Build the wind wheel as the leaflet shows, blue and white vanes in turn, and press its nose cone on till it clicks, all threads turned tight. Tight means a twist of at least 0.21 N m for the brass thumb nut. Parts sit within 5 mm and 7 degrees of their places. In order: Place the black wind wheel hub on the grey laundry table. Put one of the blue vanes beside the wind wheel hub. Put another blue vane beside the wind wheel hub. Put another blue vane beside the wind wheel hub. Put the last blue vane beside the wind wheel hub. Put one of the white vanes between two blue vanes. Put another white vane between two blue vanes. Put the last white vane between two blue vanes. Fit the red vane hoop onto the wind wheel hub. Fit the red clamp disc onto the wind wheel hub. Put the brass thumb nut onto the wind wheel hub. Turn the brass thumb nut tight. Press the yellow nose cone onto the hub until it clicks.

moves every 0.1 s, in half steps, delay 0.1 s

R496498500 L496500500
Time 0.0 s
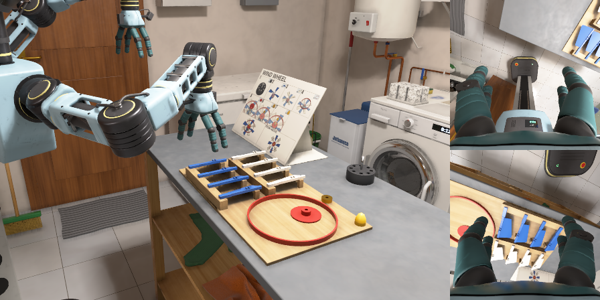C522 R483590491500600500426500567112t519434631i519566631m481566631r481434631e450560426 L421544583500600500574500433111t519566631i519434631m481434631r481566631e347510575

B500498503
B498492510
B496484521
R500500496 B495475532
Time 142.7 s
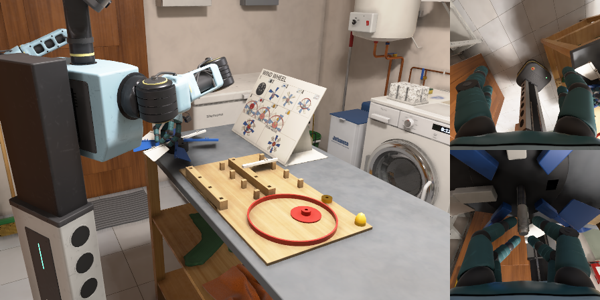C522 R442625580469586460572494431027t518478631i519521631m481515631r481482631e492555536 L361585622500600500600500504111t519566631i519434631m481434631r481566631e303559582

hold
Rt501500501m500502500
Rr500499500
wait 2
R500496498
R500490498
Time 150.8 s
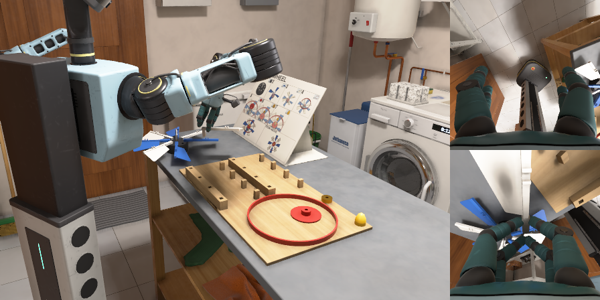C522 R479604568472596507468498405005t518491630i519512631m481505630r481496630e520536493 L361585622500600500600500504111t519566631i519434631m481434631r481566631e303559582

R396526589501560492500
R432542558500540496500
R462552530502524498500i500460469
R483548511
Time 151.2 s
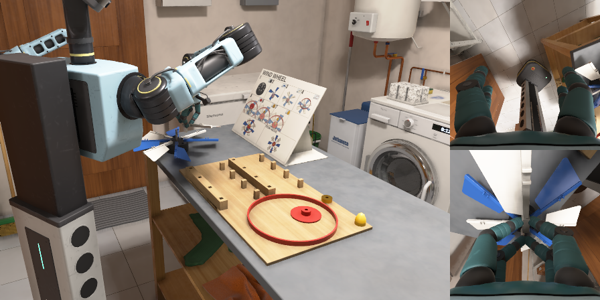C522 R462607584482597514437499422005t518491630i519512631m481505630r481496630e508530512 L360585622500600500600500504111t519566631i519434631m481434631r481566631e303559582

R494536504
R498520500
hold
hold
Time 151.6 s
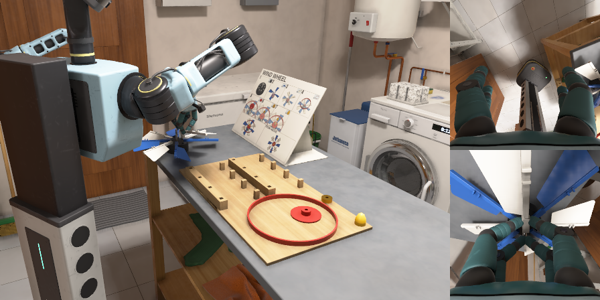C522 R460614586483597515434500425005t518491630i519512631m481505630r481496630e506532516 L361585622500600500600500504111t519566631i519434631m481434631r481566631e303559582

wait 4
R502500496
hold
hold
hold
R502504500496500504500t501524486i499459468
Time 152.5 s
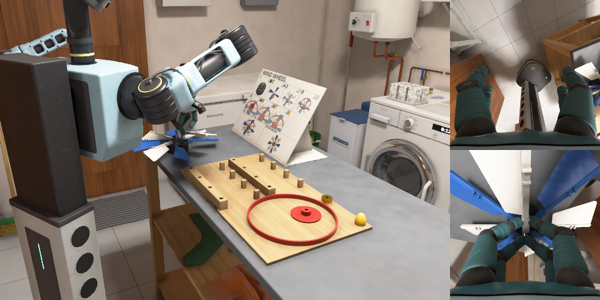C522 R460614586483597516434500425005t518491630i519512631m481505630r481496630e507532516 L361585622500600500600500504111t519566631i519434631m481434631r481566631e303559582

R502508502492500505500
R502514504489500509500
R502516504489500507500
R502516502
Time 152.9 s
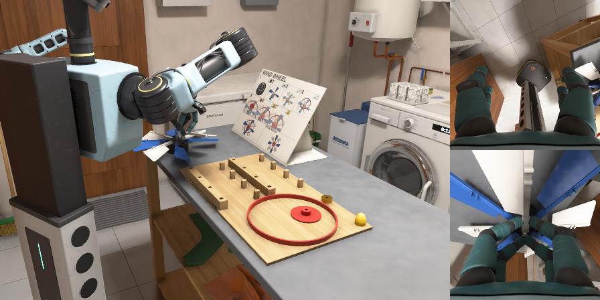C522 R460616586480597513434496425005t519491630i519512631m481505630r481496630e507534517 L361585622500600500600500504111t519566631i519434631m481434631r481566631e303559582

R500516500
R500516498500500502500
R498516498504500504500
R500516498506500506500
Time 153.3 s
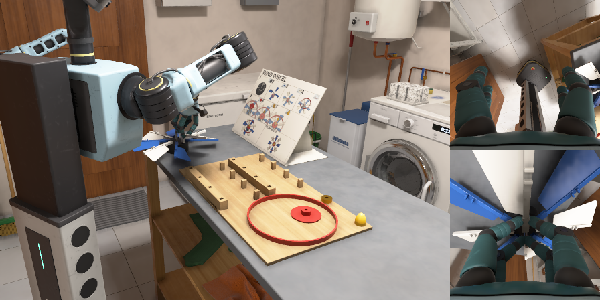C522 R460618587478597510434492426005t519491630i519512631m481505630r481496630e507537519 L361585622500600500600500504111t519566631i519434631m481434631r481566631e303560582

R500516498509500511500e511508491
R502522496511500511500e515512487
R504526494511502513500
R504526494509500511500
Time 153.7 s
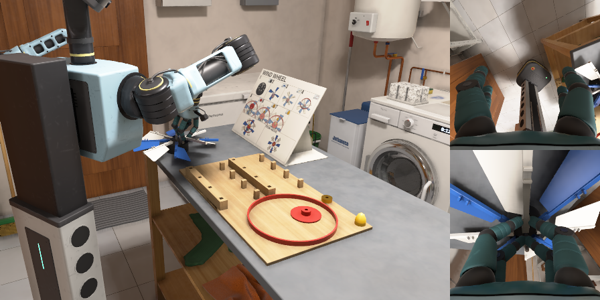C522 R460621587474596513434492425005t519491630i519512631m481505630r481496630e508538518 L361585622500600500600500504111t519566631i519434631m481434631r481566631e303560582

R504524494507500509500
R502516496
hold
hold
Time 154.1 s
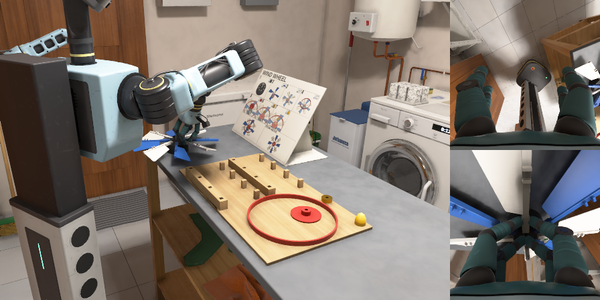C522 R460625587469593517434492425005t519491630i519512631m481505630r481496630e511541516 L361585622500600500600500504111t519566631i519434631m481434631r481566631e303560582

hold
hold
Rt500513494i500476487m500480488r500521487
Rt501500500i500500499m500501500r500501500
Rt500498500i500502500m500502500r500498500
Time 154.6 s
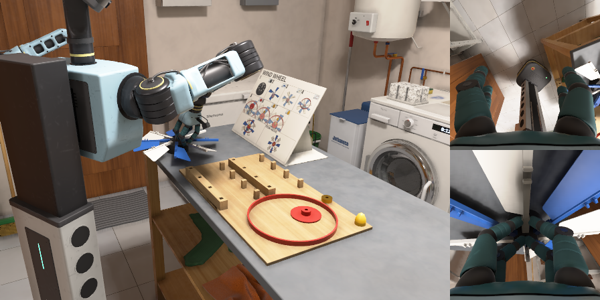C522 R460625587469593518434492425006t519490630i519512631m481505630r481495630e511542516 L361585622500600500600500504111t519566631i519434631m481434631r481566631e303560582

R500500498t500496500i500504500m500504500r500496500
Rt499489500i500509500m500512500r500486500
Rt500485500i500512499m500514500r500485500
Rt500491501i500507500m500512501r500487500
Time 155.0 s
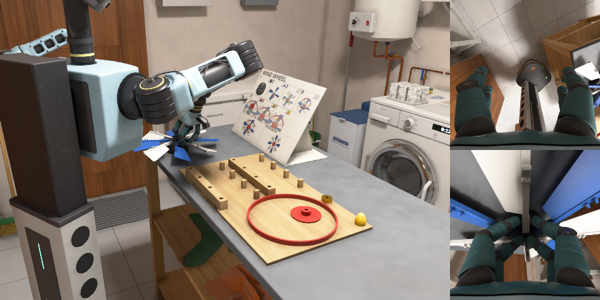C522 R460625587469593518434492425020t519483630i519519631m481513630r481489631e511542516 L361585622500600500600500504111t519566631i519434631m481434631r481566631e303560582

R502500496t500497501r500488501
Rm500504500r500488501
Ri500499500m500502500r500488502
Rr500487502
Rr500486502
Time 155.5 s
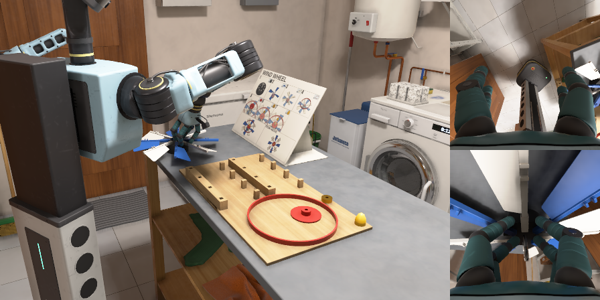C522 R460625586469593518435492425031t519477631i519524631m481522631r481483629e511542516 L360585622500600500600500504111t519566631i519434631m481434631r481566631e303559582

Rr500486503
R504500498r500485503
R502496498
R502490498r500490502
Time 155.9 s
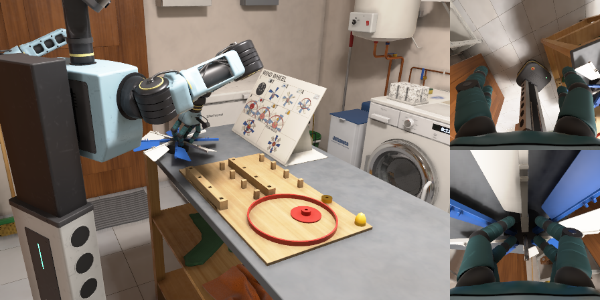C522 R460625586469593518435493425030t519477631i519523631m481523631r481476630e511541515 L361585622500600500600500504111t519566631i519434631m481434631r481566631e303559582

R500474498r500497501
R500452498r500506500
R505432490500502500500r500508499
R515420481500506498500r500507499
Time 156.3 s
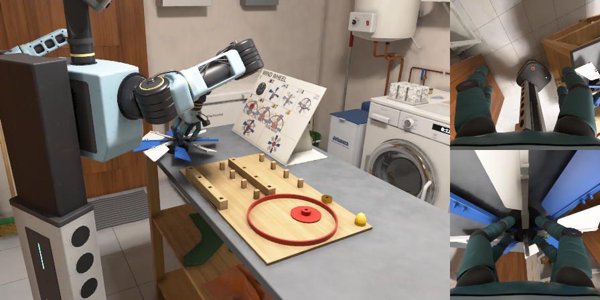C522 R461622587469593518434492425030t519477631i519523631m481523631r481470632e511540515 L361585622500600500600500504111t519566631i519434631m481434631r481566631e303560582

R535422458498514498500
R563434428496526496500
R591452402494536494500
R612468385492542493500r500501500
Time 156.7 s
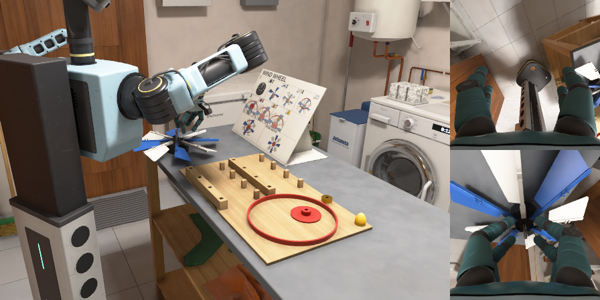C522 R465610582471594520430493429030t519477631i519523631m481523631r481476631e514534506 L361585622500600500600500504111t519566631i519434631m481434631r481566631e303560582

R630480382490546493500e548528347
R644488389490548493500e544558347
R653494394488548493500e534578354
R657500396489548491500
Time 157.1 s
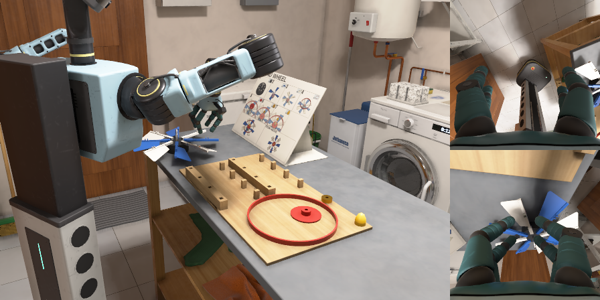C522 R484606565479595523415494448030t519477631i519523631m481523631r481477631e521536483 L361585622500600500600500504111t519566631i519434631m481434631r481566631e303560582

R654502390488546493500
R646502381488544493500
R637502371488542493500
R629502362488542495500
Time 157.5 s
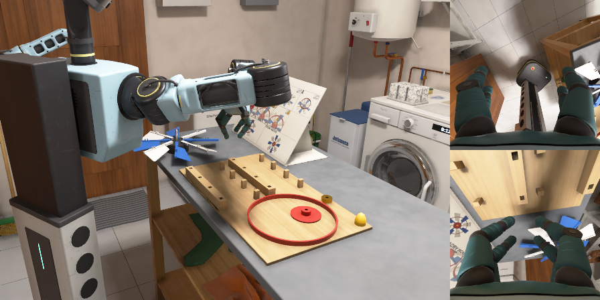C522 R508606549487597522405494470030t519477631i519523631m481523631r481477631e523548461 L361585622500600500600500504111t519566631i519434631m481434631r481566631e303560582

R620502354486540495500
R608502345486542495500
R595502336486542495500
R582502327486544497500
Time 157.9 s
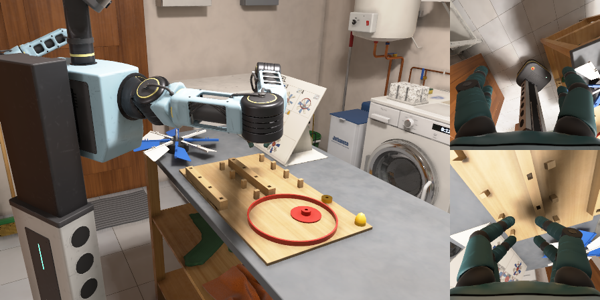C522 R525606531493598520401495489030t519477631i519523631m481523631r481477631e517562442 L361584621500600500600500504111t519566631i519434631m481434631r481566631e303560582

R570502322486544497500
R562502318486546499500e419544426
R554504315484548499500e419510428
R550504315484552501500e419476428
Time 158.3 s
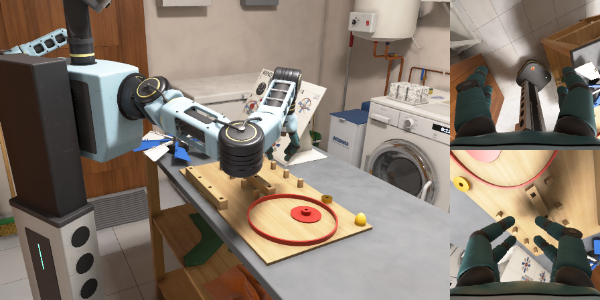C522 R539606502498599516401496515030t519477631i519523631m481523631r481477631e505574429 L361584621500600500600500504111t519566631i519434631m481434631r481566631e303559582

R554504315482552501500e426450435
R564506322484552501500
R577510331484550501500
R589518340486550501500
